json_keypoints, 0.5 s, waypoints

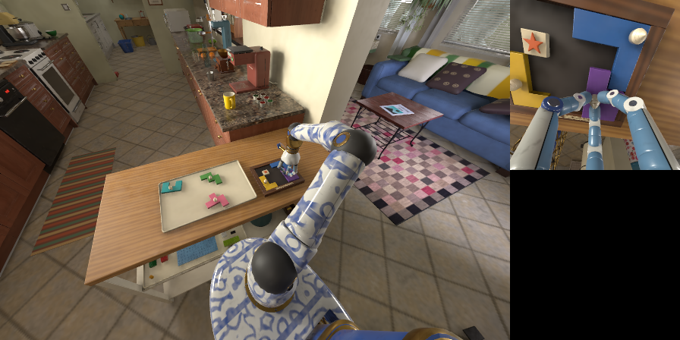R 373 -394 48, 0 1 -100, -54 -84 -1, 12, tips 0 -14 146, 12 6 146, -12 7 146. Base. Camera 3 103 713, 54 -41 -74, -61 -80 0
{"arm": {"points": [372.8, -394.8, 167.5, 381.4, -380.7, 47.6, 364.1, -407.3, 47.5], "thumb": [0.0, -14.2, 145.8], "index": [12.0, 6.0, 146.2], "middle": [-12.2, 6.7, 146.0]}, "base": [0.0, 0.0, 0.000]}

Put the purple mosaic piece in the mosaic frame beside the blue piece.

{"arm": {"points": [370.7, -397.3, 158.6, 376.1, -388.1, 38.7, 365.2, -404.9, 38.5], "thumb": [0.0, -7.2, 142.7], "index": [2.7, -0.4, 141.1], "middle": [-2.5, 1.7, 141.0]}, "base": [0.1, -0.2, 0.000]}
